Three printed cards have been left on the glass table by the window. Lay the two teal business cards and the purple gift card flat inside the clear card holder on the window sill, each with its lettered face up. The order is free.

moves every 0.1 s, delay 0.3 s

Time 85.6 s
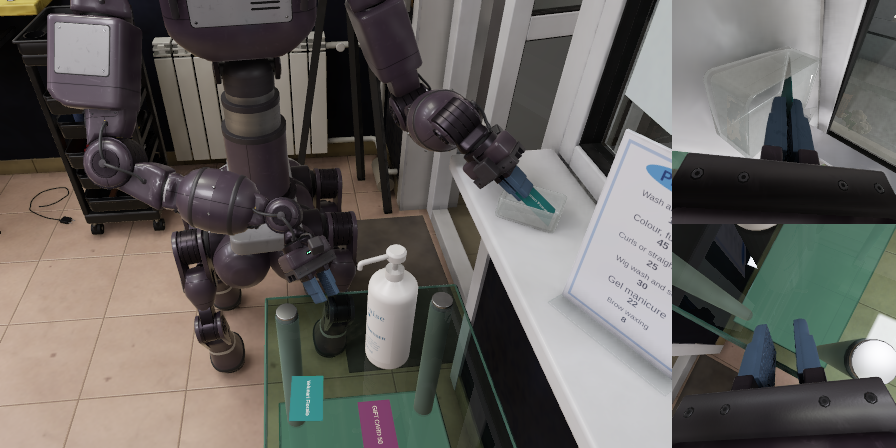C539 R498696430548568444424501435022e392646472 L587646445571557458548418470002e548654544

hold
L500500500500500500510
hold
hold
hold
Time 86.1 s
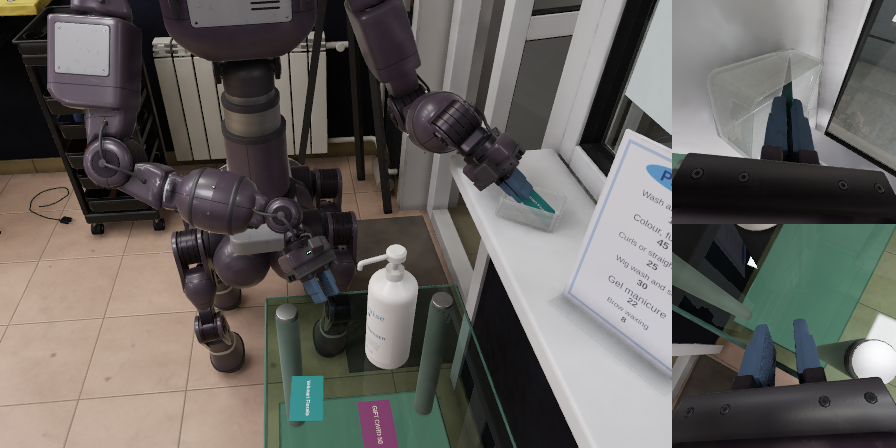C539 R498696430548568444424501435022e392646472 L587646445571557459549418471002e547654544

hold
hold
L500501499500500501500
L500501500502500503500
L499501500503500505500
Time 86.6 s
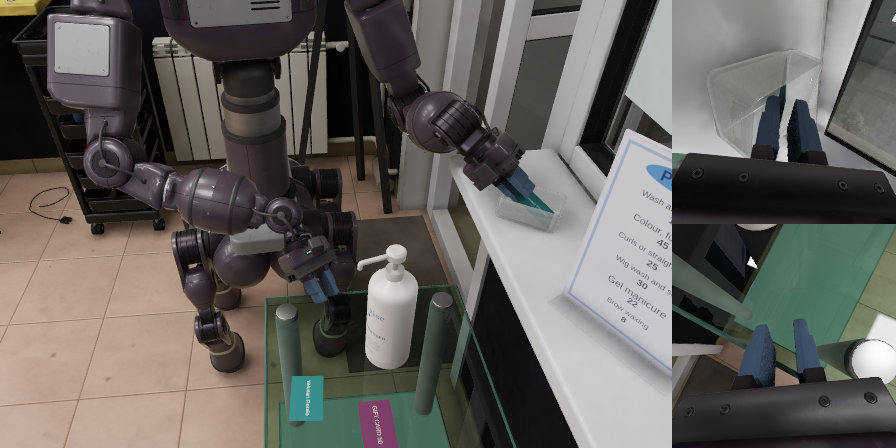C539 R498696430548568444424501435022e392646472 L587646445571557459549418471012e547654544

L498501501505500509500
L497502502507500513500
L496502502509500515500
L495501502509500515500
L494497503506500511500
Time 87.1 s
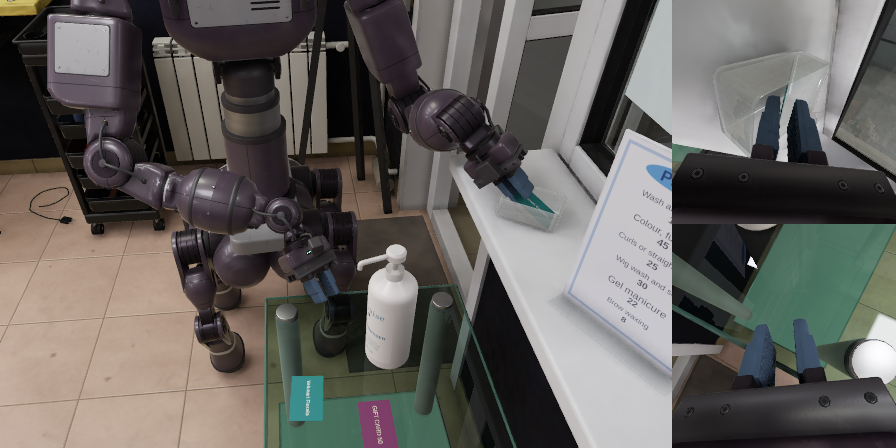C539 R498696430548568444424501435022e392646472 L587647445565566462557425467012e547654542

L493493504503500506500
L494492504502500503500
L495493502
hold
hold
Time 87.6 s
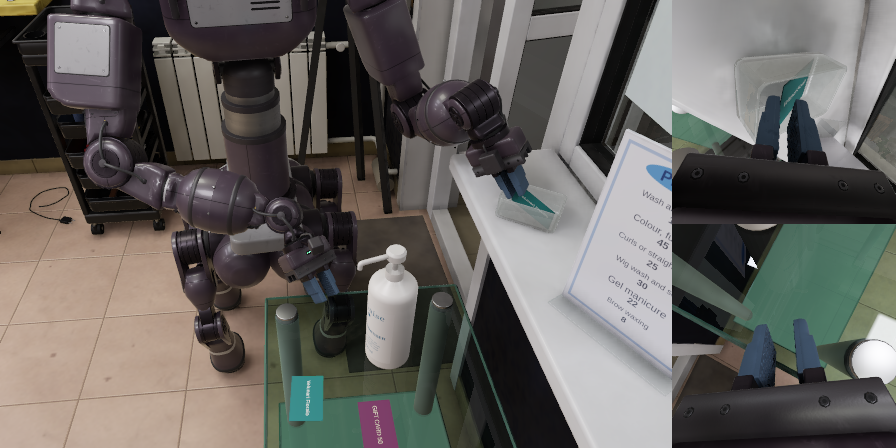C539 R498696430548568444424501435022e392646472 L584645447551580470569441459012e548653535

hold
R499500499 L497497500499501499500
R499496499 L493493501497503498514
R498492495500500501500 L483492501495507496500
R497487490501500501500 L472494501494510495528
